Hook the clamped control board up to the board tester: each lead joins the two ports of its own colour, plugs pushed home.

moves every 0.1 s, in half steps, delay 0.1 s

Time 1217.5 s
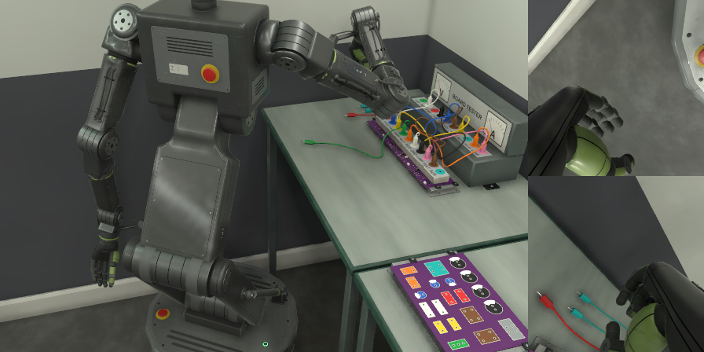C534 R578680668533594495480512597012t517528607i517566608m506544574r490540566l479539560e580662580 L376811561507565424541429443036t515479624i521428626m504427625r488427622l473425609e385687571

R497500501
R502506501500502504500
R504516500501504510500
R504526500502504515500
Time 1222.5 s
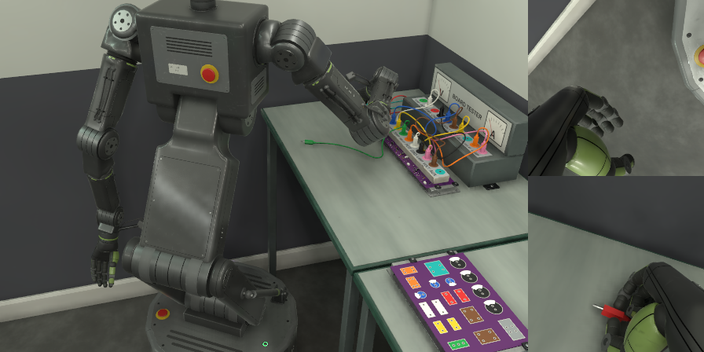C534 R572721667471596499498500600003t518533607i519558609m506544574r490540566l479539560e567678571 L375811561507565424541429443036t515479624i521428626m504427625r488427622l473425609e385687571

R500508500t502516490i503486489m500500497r500500497l500500497
R500508500t502517490i503485490m500500497l501500497
R499508502t502518491i503484491m500500497r500500497l501500497
Rt501517491m500500497r500500497
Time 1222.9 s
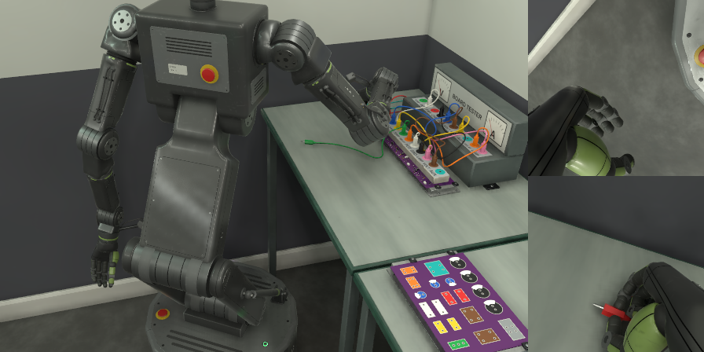C534 R572721667471596500498500600000t519535605i519556606m506544571r491540563l479539557e567679571 L375811561507565424541429443036t515479624i521428626m504427625r488427622l473425609e385687571

Rm500500497l500500498
Rm500500497r499500497l500500498
hold
Rm500500497r500501497l500501498
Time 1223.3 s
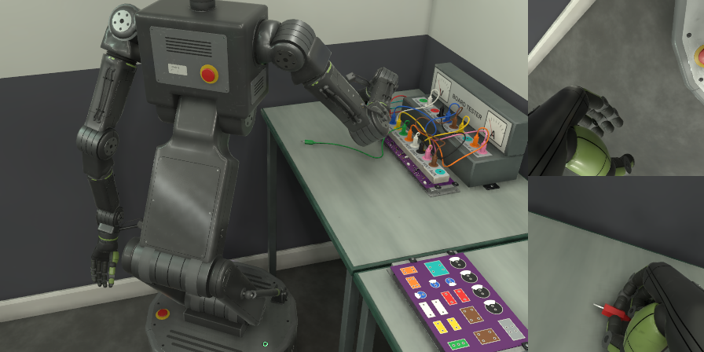C534 R572721667471596500498500600000t518535605i519556607m506544566r490540559l479539554e567679571 L375811561507565425541429443036t515479624i521428626m504427625r488427622l473425609e385687571

R500510500
hold
Rm500501498r499501499l500501499
R501500503500500500500t501516492i503485492
R499494502t501514493i503487493r500501499l500501499
R500486500498500499500t501512494i502488494r500501499l500501499
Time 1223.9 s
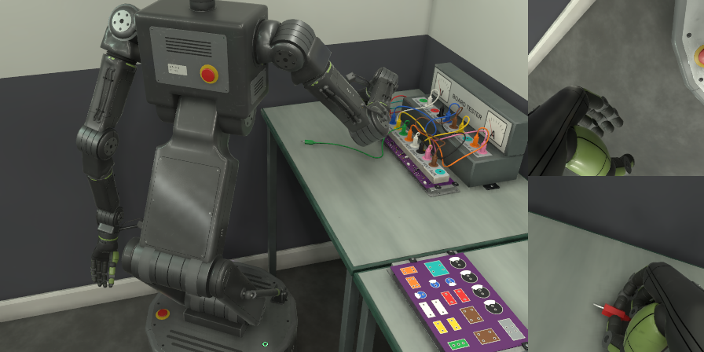C534 R572721667471596500498499600001t518535606i519556607m506545563r490541557l478541552e567679571 L375811561507565424541429443036t515479624i521428626m504427625r488427622l473425609e385687571

R503466492496502495500t501511494i502489494
R505448482495506490500r500501499
R509438468495508482500t502510494i499490494
R511434457492510476500
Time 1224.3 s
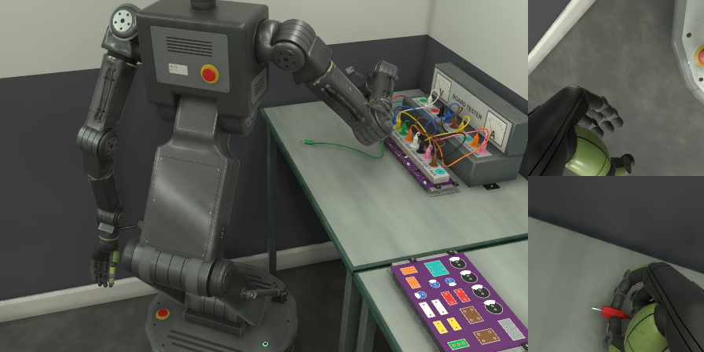C534 R573713664477597498501502600001t517535606i522556608m506545563r490542556l478542551e571675566 L376811561507565424541429443036t515479624i521428626m504427625r488427622l473425609e385687571

R513436454489512469500t502510495i499490495
R513442454487512468500t502509495i500491495
R511446453487512468500
R511446453487512468500i501491495
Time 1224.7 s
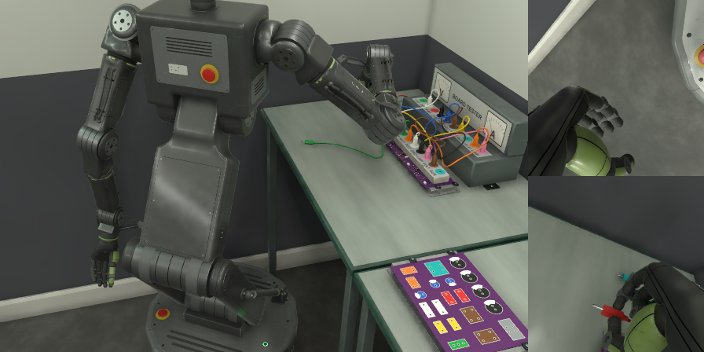C534 R577700653498600492511509599001t518534606i520557608m506545563r490543556l478542551e577669559 L375811561507565424541429443036t515479624i521428626m504427625r488427622l473425609e385687571

R511446453487512468500
R513448454487512468500
R513448454487512468500t501511495i502490495
R513448454487512468500
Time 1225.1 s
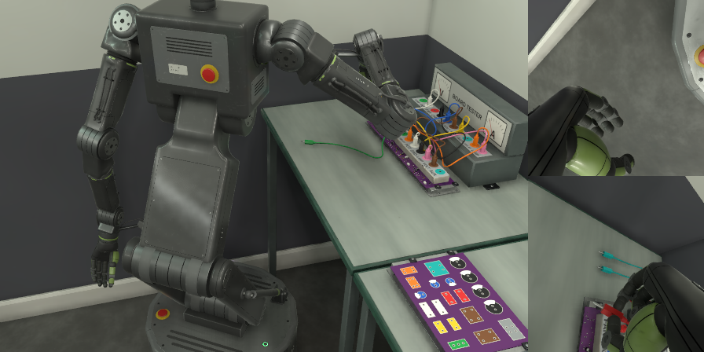C534 R580691643518597483521513597001t519535606i518556608m506545563r490543556l478542551e580664557 L375811561507565424541429443036t515479624i521428626m504427625r488427622l473425609e385687571

R516450456488514466500
R521456459488514466500
R536468473487512468500
R554486489487512468500
